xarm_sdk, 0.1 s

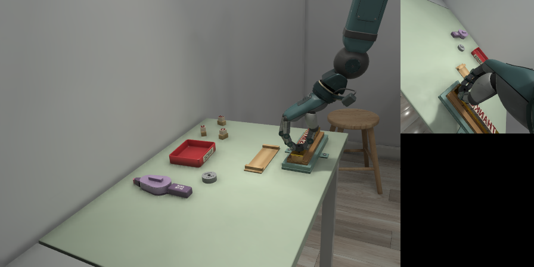R 405 -244 67, 0 0 -100, 80 -60 0, 16, tips 15 29 124, 22 60 125, 4 61 125. Base. Camera 917 450 473, -31 -87 -39, -92 37 -10
arm.set_servo_cartesian([404.8, -244.0, 66.9, 179.8, 0.2, 53.0])
arm.set_gripper_position(145)
arm.move_thumb(14.8, 29.1, 124.1)
arm.move_index(22.1, 60.0, 125.3)
arm.move_middle(4.0, 61.0, 125.2)
base.move(0.0, 0.0, 0.0)

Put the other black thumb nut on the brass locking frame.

arm.set_servo_cartesian([405.2, -245.0, 65.9, 179.9, 0.1, 53.0])
arm.set_gripper_position(15)
arm.move_thumb(16.7, 47.9, 118.2)
arm.move_index(20.8, 48.5, 121.0)
arm.move_middle(4.0, 54.0, 122.3)
